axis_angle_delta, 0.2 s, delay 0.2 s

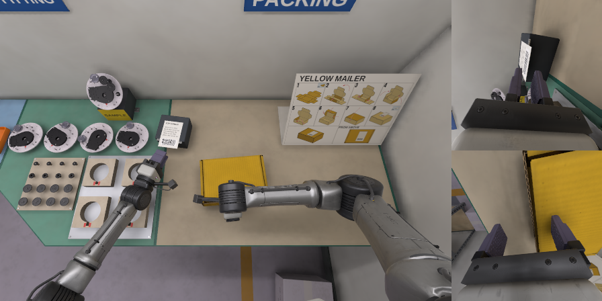R 302 -46 97, 3 0 -100, 100 -9 3, 82. L 530 171 84, 84 -51 -17, -15 8 -98, 20. Base. Head -11 69. Camera 215 -12 834, 36 -7 -93, -20 -98 0

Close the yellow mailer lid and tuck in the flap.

right position: 0.2 -1.3 1.5; rotation: 0.82 -0.27 0.50 1.5; gripper: 4.2
left position: -4.5 1.0 1.3; rotation: 0.08 1.00 0.06 4.1; gripper: 4.1
base: 0.0 0.0 0.0
head: -0.2 -0.1
